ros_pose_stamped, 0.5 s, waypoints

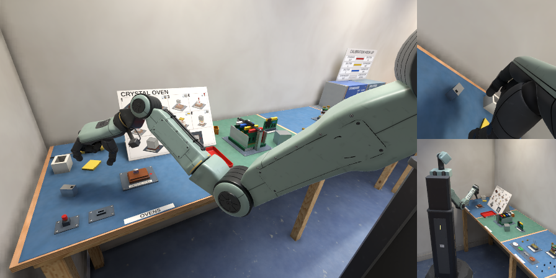R 744 -259 112, 31 -16 -94, 93 26 27, 45, tips 19 12 149, 19 101 150, 8 52 89, -13 49 79. Base. Camera 365 249 483, 2 -89 -46, -100 -6 6
pose: {position: {x: 0.7445, y: -0.2592, z: 0.1121}, orientation: {x: 0.608, y: 0.774, z: 0.036, w: 0.175}}
gripper: {position: 0.0453}
thumb: {thumb_x: 0.0193, thumb_y: 0.0123, thumb_z: 0.1490}
index: {index_x: 0.0190, index_y: 0.1010, index_z: 0.1502}
middle: {middle_x: 0.0083, middle_y: 0.0525, middle_z: 0.0894}
ring: {ring_x: -0.0134, ring_y: 0.0485, ring_z: 0.0794}
base: {forward: 0.0000, left: 0.0000, turn_left: 0.000}

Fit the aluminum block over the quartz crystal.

pose: {position: {x: 0.8166, y: -0.2218, z: 0.0876}, orientation: {x: 0.660, y: 0.727, z: 0.031, w: 0.187}}
gripper: {position: 0.0455}
thumb: {thumb_x: 0.0193, thumb_y: 0.0121, thumb_z: 0.1490}
index: {index_x: 0.0190, index_y: 0.1008, index_z: 0.1502}
middle: {middle_x: 0.0083, middle_y: 0.0525, middle_z: 0.0895}
ring: {ring_x: -0.0134, ring_y: 0.0480, ring_z: 0.0788}
